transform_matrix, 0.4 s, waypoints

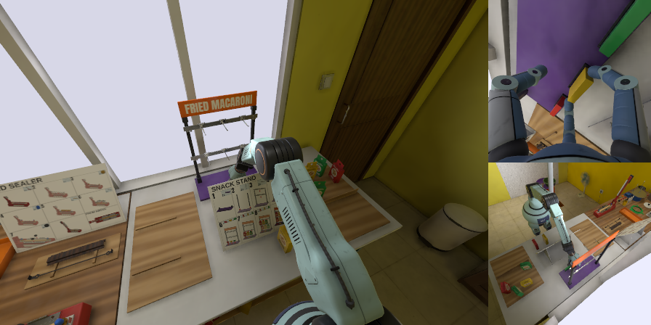R 707 3 837, 33 20 -92, -94 4 -33, 71, tips 0 -47 147, 36 20 147, -37 20 147. Base. Camera 47 180 1578, 70 -26 -66, -35 -94 0
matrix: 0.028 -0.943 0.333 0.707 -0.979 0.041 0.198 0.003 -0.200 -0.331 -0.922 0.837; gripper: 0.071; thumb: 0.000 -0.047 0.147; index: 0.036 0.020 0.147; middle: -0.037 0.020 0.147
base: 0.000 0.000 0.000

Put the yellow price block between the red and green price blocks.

matrix: 0.003 -0.961 0.276 0.709 -0.989 0.039 0.146 0.005 -0.151 -0.273 -0.950 0.834; gripper: 0.056; index: 0.030 0.018 0.147; middle: -0.031 0.019 0.146
